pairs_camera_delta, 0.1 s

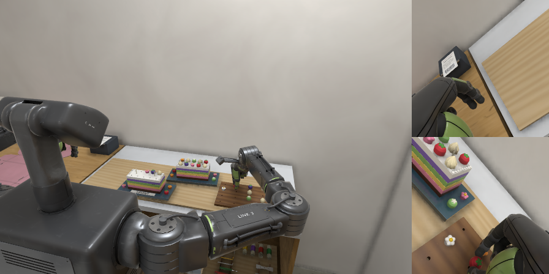R 126 202 1065, -2 91 41, -10 -41 91, 6, tips 15 32 124, 15 62 125, 6 44 70, -10 40 63, -21 40 56. L -582 92 1048, -1 91 41, -26 40 -88, 69, tips 15 -5 124, 23 -89 125, 6 -88 125, -10 -40 66, -22 -39 60. Base. Camera 1536, 1 -91 -42

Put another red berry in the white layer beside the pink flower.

R: position x=-36 y=-16 z=-2 grip=-6 thumb thumb_x=+0 thumb_y=+4 thumb_z=-1 index index_x=+0 index_y=-2 index_z=+0 middle middle_x=+0 middle_y=+0 middle_z=+0 ring ring_x=+0 ring_y=+0 ring_z=+0 little little_x=+0 little_y=+0 little_z=+0 | L: position x=+0 y=+0 z=+0 grip=+1 thumb thumb_x=+0 thumb_y=+0 thumb_z=+0 index index_x=+0 index_y=+0 index_z=+0 middle middle_x=+0 middle_y=+0 middle_z=+0 ring ring_x=+0 ring_y=+0 ring_z=-1 little little_x=+0 little_y=+0 little_z=+0 | base forward=+0 left=+0 turn_left=+0.0
